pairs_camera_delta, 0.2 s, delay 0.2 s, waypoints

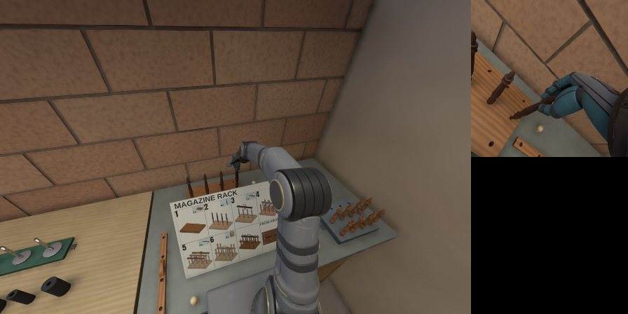R 6 53 777, -2 76 65, -28 -63 73, 11, tips 13 27 105, 20 50 106, 6 52 105. Base. Camera 720, 0 -79 -61

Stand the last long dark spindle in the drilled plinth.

position x=+0 y=+5 z=+6 grip=-11 thumb thumb_x=+1 thumb_y=+7 thumb_z=-2 index index_x=-1 index_y=-5 index_z=-1 middle middle_x=+0 middle_y=-3 middle_z=-1 | base forward=+1 left=+0 turn_left=+0.0
